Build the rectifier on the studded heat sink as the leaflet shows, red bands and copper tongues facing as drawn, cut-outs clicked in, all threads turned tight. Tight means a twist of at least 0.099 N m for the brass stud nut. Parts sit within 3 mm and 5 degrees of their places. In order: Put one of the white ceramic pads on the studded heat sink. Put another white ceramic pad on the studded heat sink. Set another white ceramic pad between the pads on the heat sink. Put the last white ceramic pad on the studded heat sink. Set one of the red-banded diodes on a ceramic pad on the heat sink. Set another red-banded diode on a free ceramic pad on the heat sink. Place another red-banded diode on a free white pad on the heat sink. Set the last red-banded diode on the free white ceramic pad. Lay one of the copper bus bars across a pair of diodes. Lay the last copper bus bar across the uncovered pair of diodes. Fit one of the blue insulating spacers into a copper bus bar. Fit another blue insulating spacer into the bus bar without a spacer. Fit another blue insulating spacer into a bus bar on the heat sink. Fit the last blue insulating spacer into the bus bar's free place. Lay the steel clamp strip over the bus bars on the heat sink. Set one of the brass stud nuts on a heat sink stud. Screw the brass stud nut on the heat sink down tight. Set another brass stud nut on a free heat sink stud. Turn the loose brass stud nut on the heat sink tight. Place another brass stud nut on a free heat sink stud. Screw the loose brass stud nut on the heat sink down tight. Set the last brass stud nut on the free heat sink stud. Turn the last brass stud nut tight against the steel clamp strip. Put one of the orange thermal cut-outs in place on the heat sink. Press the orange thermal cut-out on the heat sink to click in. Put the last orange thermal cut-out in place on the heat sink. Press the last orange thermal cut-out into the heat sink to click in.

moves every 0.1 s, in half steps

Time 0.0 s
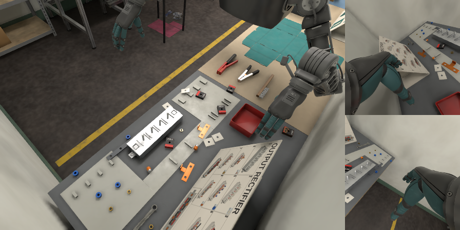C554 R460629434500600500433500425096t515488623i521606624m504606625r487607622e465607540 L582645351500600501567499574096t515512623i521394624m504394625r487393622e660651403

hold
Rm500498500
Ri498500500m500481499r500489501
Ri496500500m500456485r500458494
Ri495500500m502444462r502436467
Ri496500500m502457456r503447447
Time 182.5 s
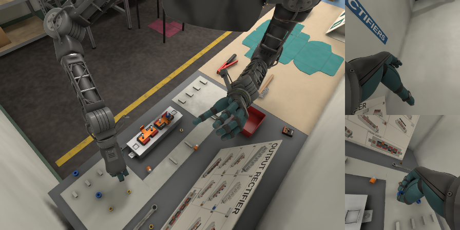C554 R458688325500600500537500407011t515532625i524557625m506560626r490542557e407605418 L521604320418515445473574561096t515512623i521394624m504394625r487393622e600640433

R551446593500486500500t501512497i499495499m500493497r500501499e463474553
R554442596502484500500r500501499
R552440598502484500500t500512497
R554442598502484500500
R556442598502484500500
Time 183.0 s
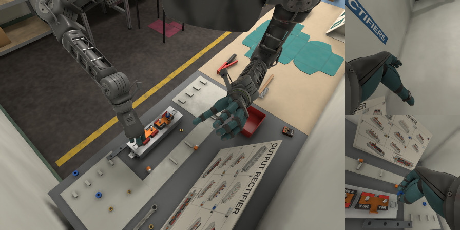C554 R472672351500600500550500413011t515533625i524557626m506560626r490543556e399598432 L521604320418515445472574561096t515512623i521394624m504394625r487393622e600640433

R551454593500484500500
R545480583500486500500
R533510561502490500500
R520532531502494500500
R506538509
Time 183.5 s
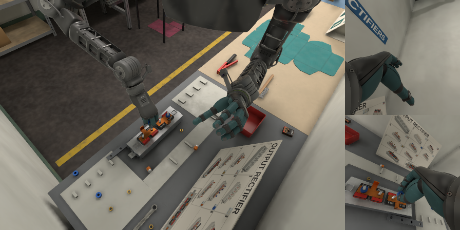C554 R481672367500600500558500418011t515533625i524557626m506560626r490543556e397597440 L521604320418515445473574561096t515512623i521394624m504394625r487393622e600640433

R500528500500498498500
R500518498
R500514500
R500510500e501498494
hold
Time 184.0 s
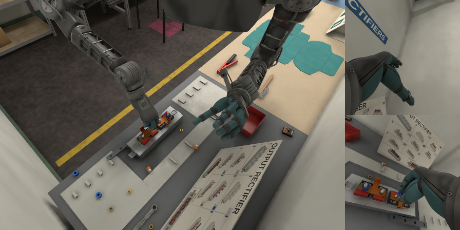C554 R481676367500600500558500419011t515533625i524557626m506560626r490543556e398599439 L521604320418515445472574561096t515512623i521394624m504394625r487393622e600640433

hold
R500500500
hold
hold
Ri500496498m499492496
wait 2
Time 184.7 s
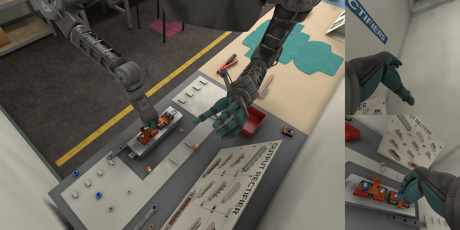C554 R481676367500600500558500419010t515532625i524557625m506559625r490543556e398599439 L521604320418515445472574561096t515512623i521394624m504394625r487393622e600640433

R502502500503500506500
R504504499506500509500
R508506499508500509500
R506506501508500509500i499498500m500499501
R502508500
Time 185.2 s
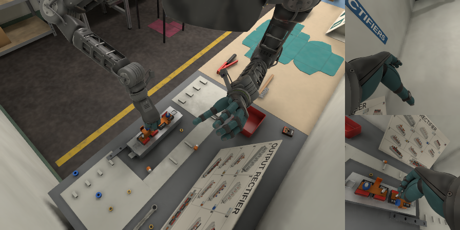C554 R482677367494600505558507419000t515543622i524554624m505553622r490543556e400601435 L521604320418515445472574561096t515512623i521394624m504394625r487393622e600640433

R500508500t500498502i500499501m501500503r500497510
Ri500498501m501499502
R500502500t500499502i500497501m501498501
Ri500499500m501500500
R500500500t500504499i500498499m500498499
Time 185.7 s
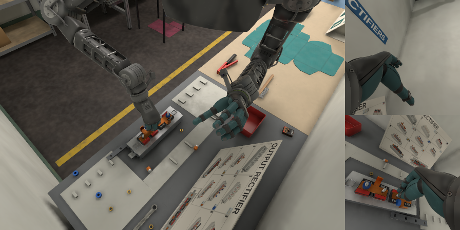C554 R482679367493600505558508419000t515541625i523552626m507552625r490540566e400602435 L521604320418515445472574561096t515512623i521394624m504394625r487393622e600640433

R498494500t500501499i500501499m500500499
R496488501t500494500i501507500m500507500
R490486502t500487500i501513500m500513500
R485490505t500487500i500513500m500513500
R489494504m499508500
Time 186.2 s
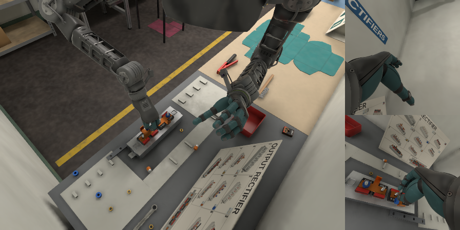C554 R480676368493600505558508419016t515532624i524563625m507563625r490540566e399599436 L521604320418515445472574561096t515512623i521394624m504394625r487393622e600640433

hold
Rt500498500
hold
R498500500
Rt500498501i500503501m500499500
Rt499488502i498514503m499489491
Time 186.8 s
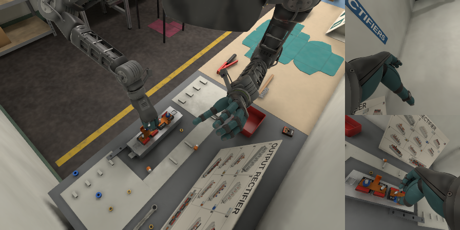C554 R479676368493600505558508419024t515527624i524567625m506566625r490540566e398599437 L521604320418515445472574561096t515512623i521394624m504394625r487393622e600640433

Rt499474502i495528502m499479474
Rt500466499i496533499m500480459
Rt501471497i495526496m501490460
Ri495513496m501497478
Ri496505498m501498492
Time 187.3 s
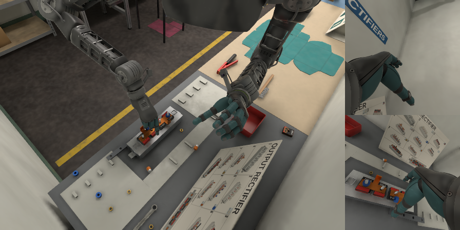C554 R479676368493600505558508419069t515490624i517604625m506544578r490540566e398599437 L521604320418515445472574561096t515512623i521394624m504394625r487393622e600640433

Rm500500496
Rm500501497
hold
Rt500512501i500492501
R500500500500500498500t500516501i500488502
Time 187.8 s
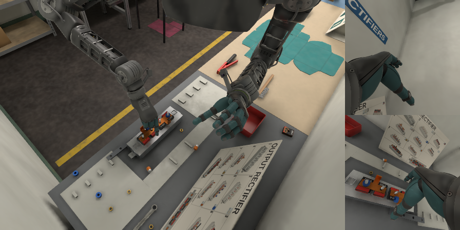C554 R479676368493600505558508419069t515490624i515604624m506544574r490540566e398599437 L521604320418515445472574561096t515512623i521394624m504394625r487393622e600640433

R498500500t500515499i500488501
R496500501500500498500t500510494i500494499
R498500500499500496500t500511486
R498500500497500496500t501510484i500494490
R498500500497500496500t501510488i500490484
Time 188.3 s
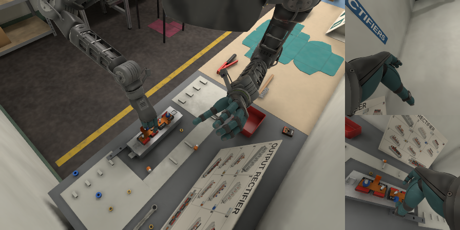C554 R479676368496600504558506419038t516513613i515588624m506544574r490540566e398598438 L521604320418515445472574561096t515512623i521394624m504394625r487393622e600640433

R498500500499500496500t501512494i501489483
R496500501499500494500i501491490
Rt500505499i501490496
R496500501497498496500i501492499
R498500500497498494500t500499500
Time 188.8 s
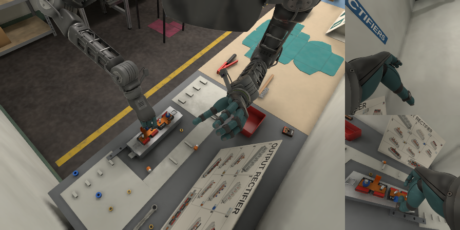C554 R478676368500600503559502419019t517524606i517571608m506544574r490540566e397597440 L521604320418515445472574561096t515512623i521394624m504394625r487393622e600640433

R498500500499500494500
R496502501499500496500t500501500i500499500
R496506501499500496500t500500499i500498499m500500499
R496508503499500494500t500499500i500499500m500499500
R498508500497500494500t500501500i500498500m500500499
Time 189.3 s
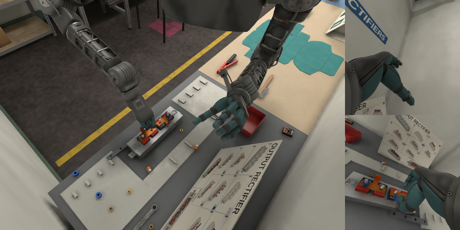C554 R477677368505600502559498419017t517524606i517568607m506544574r490540566e396595442 L521604320418515445472574561096t515512623i521394624m504394625r487393622e600640433

R498510500497500496500t500500501i500500501m500500501
R498510500499500496500t500502500i500499500m500501500
R496510501499498494500i500501500m500500501
R496510501
R496510501499500496500
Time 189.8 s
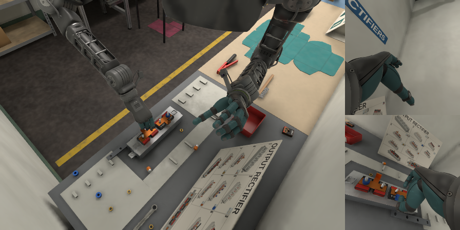C554 R477680368509600500559495420016t517525606i517568608m506543574r490540566e396595443 L521604320418515445472574561096t515512623i521394624m504394625r487393622e600640433

R498510502499500496500
R498510500497500496500
R498510500497500496500
R498508500499500496500
R498506500
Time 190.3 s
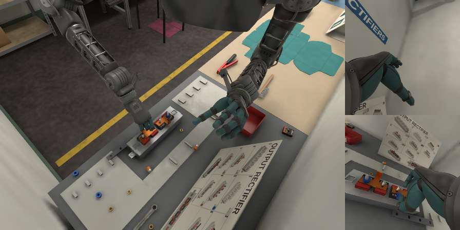C554 R477682369512599499559492420016t517525606i517569608m506543575r490540566e396596443 L521604320418515445472574561096t515512623i521394624m504394625r487393622e600640433

hold
hold
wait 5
R500504500
R500508500
R500512500
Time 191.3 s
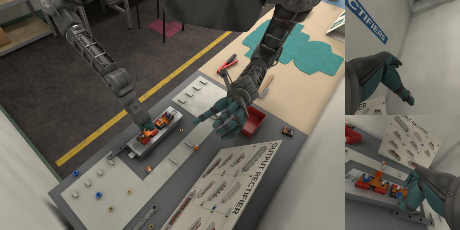C554 R476683369513599499559492420016t517525606i517569608m506543575r490540566e397596443 L521604320418515445472574561096t515512623i521394624m504394625r487393622e600640433

R500514500
R500518500
R500518500
R500518500
R500516500
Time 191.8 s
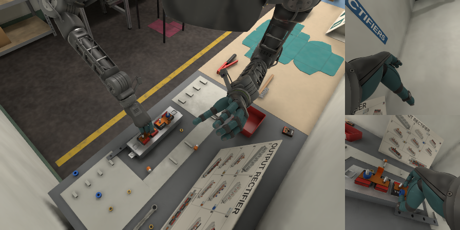C554 R476688369513599499559492420016t517525606i517569608m506543575r490540566e398598443 L521604320418515445472574561096t515512623i521394624m504394625r487393622e600640433

R500512500
R500506500
R498506500
Rr500501501
hold
Rt501505500i501495500
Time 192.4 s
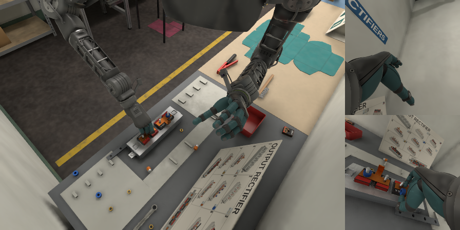C554 R476689369513599498559491420016t517525606i517569608m506543575r490540566e398599443 L521604320418515445472574561096t515512623i521394624m504394625r487393622e600640433

hold
hold
Ri500495500
Rt500501500i500495500
Rt500501500i500495500
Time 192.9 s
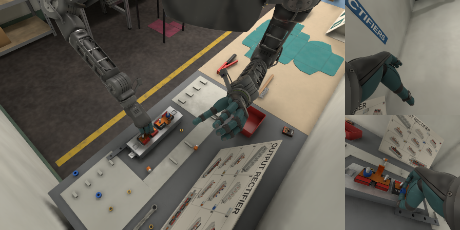C554 R476689369513599498559491420007t518530606i518562608m506543575r490540566e398599443 L521604320418515445472574561096t515512623i521394624m504394625r487393622e600640433

Rt500499499i500499499
Rt500502498i500498498m500500498r500500499
Rt500503498i501497498m500500497r500500497
Rm500500497
Rt500504499i501495498m500500497r500500497
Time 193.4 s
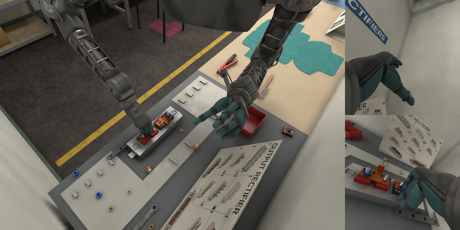C554 R476689368513599498559491420006t518531606i518561608m506543572r490540563e398599443 L521604320418515445472574561096t515512623i521394624m504394625r487393622e600640433

Rm500500497r500500497
Rm500500497r500500497
Ri501494498m500500497r500500497
hold
Rm500500497r500501497
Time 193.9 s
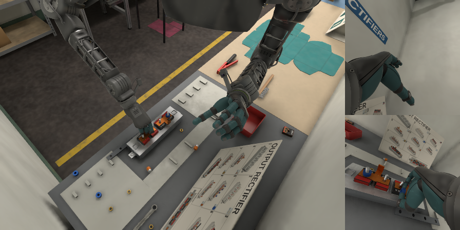C554 R476689368513599499559491420006t518532606i518561608m506543567r490540559e398599442 L521604320418515445472574561096t515512623i521394624m504394625r487393622e600640433

hold
R500502502m500500497
R500498502m500501497r500501499
R500494502
R500492500t499501499i500496498m500501499r500502499
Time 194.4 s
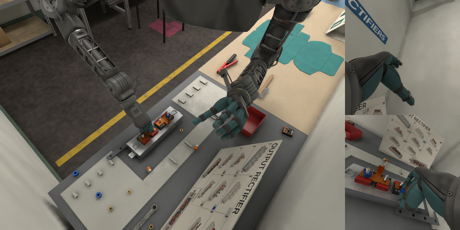C554 R476688369513599499559492420006t518532606i518561608m506544563r490542557e398599443 L521604320418515445472574561096t515512623i521394624m504394625r487393622e600640433

R500488498m500500501r500501501
R500482500m500500503r500500502
R500476500t500501499r500499503
R500472500m500500503
R500474500
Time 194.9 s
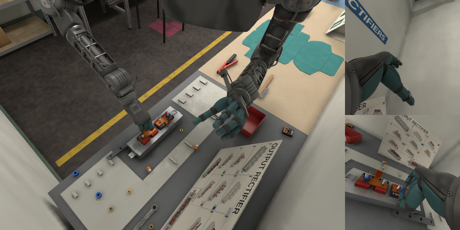C554 R476683369513599499559491420006t518531606i518561608m506544567r490542559e397596443 L521604320418515445472574561096t515512623i521394624m504394625r487393622e600640433

R502480500
R500488500
hold
hold
hold
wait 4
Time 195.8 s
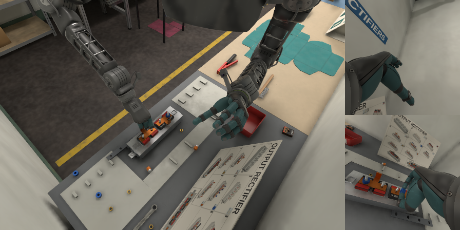C554 R476680369513599499559492420006t518531606i518561608m506544567r490542559e396595444 L521604320418515445472574561096t515512623i521394624m504394625r487393622e600640433

R500490500
R503482495498500502500
R510488478494500509500
R523500457489500518500
R534510437483500529500
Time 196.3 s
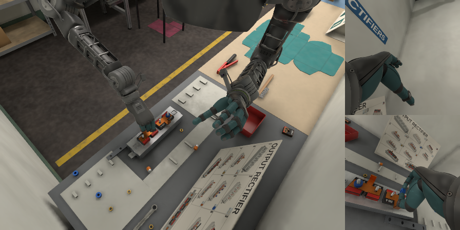C554 R479679362503600493560493420006t518531606i518561608m506544567r490542559e398598441 L521604320418515445472574561096t515512623i521394624m504394625r487393622e600640433

R538516426476500537500e546570441
R539520422473500541500
R541520420470502546500
R541522422468502548500
R541524422468500548500t500502499i501495498m500500499
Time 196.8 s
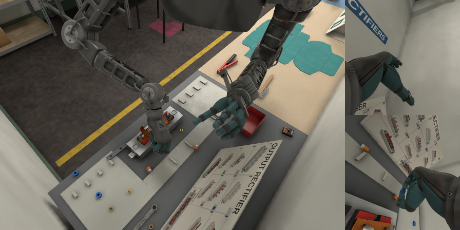C554 R488684340464588468562496421006t518531606i518561608m506544567r490542559e414618425 L521604320418515445472574561096t515512623i521394624m504394625r487393622e600640433

R539532424470500548500t499503499m500500498r500500499
R536542429471500544500t499503498m500500497r500501498e592546445
R528554450474500537500e581536461
R514562473479500530500m500501498r500501498e565528478
R505556493487500521500t500503498i501494497
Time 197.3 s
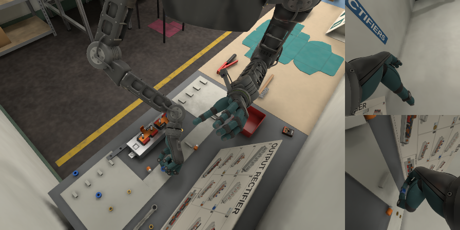C554 R494696325438561451562499422006t518532606i518561608m506545564r490543557e436629413 L521604320418515445472574561096t515512623i521394624m504394625r487393622e600640433

R502540498492500512500
R500524500i501495497
R500514502500498502500t500501499i501496498m500499501r500500501
R498510500t500500499i501497498m500499502r500499502
R500508500500500500500m500499503r500499503
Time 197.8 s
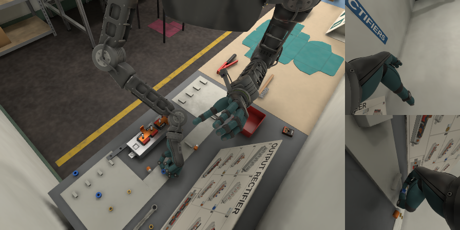C554 R494700325436558449562500422007t518531606i518561608m506544565r490542558e441632413 L521604320418515445472574561096t515512623i521394624m504394625r487393622e600640433

R500504500
Ri500498499
Rt500501500i500499500m500500499r500500499
Rt500499500i500501500
Rt500497501i500503500
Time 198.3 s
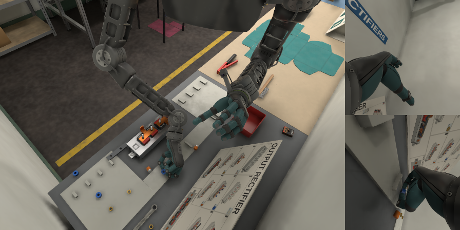C554 R494701325436558449562500422008t518530606i518562608m506544565r490542558e441632413 L521604320418515445472574561096t515512623i521394624m504394625r487393622e600640433

Rt500494500i500505500
Rt499493501i499508500m500500504r500499503
Rt499496500i499506500m500500506r500499505
Rt499499500i499503500m500500506r500499505
Rm500500505r500499505
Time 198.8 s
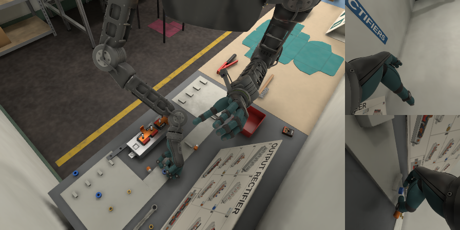C554 R494701325436558449562500422018t517524607i517569608m506544571r490541563e441632413 L521604320418515445472574561096t515512623i521394624m504394625r487393622e600640433

hold
Rm500500502
hold
hold
R500484500m500500501
R500470500502500498500
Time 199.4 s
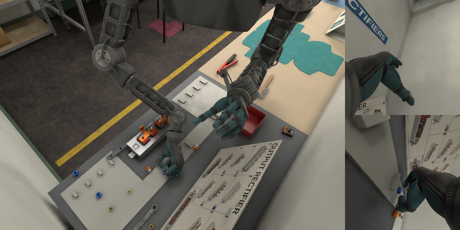C554 R494699325436558449562500422017t517524607i517569608m506544574r490540566e440632413 L521604320418515445472574561096t515512623i521394624m504394625r487393622e600640433

R500472498510506488500
R499482496520512474500
R499486496526516463500
R497486496529520456500e477488496
R498490498528520452500e477486498
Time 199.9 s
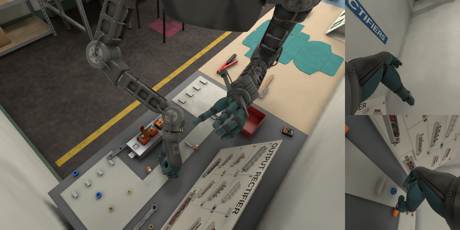C554 R495695325449580468553500415017t517524607i517569608m506544574r490540566e436629413 L521604320418515445472574561096t515512623i521394624m504394625r487393622e600640433

R497494496527520448500
R500498498525520449500
R498502500522520451500
R498506500519518456500
R498506500514514463500
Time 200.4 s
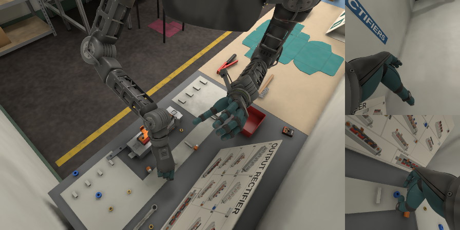C554 R496696326490599496535500406017t517524607i517569608m506544574r490540566e431627415 L521604320418515445473574561096t515512623i521394624m504394625r487393622e600640433

R498506500510510474500
R498506500505506485500
R500508500503502493500
R500510500
hold
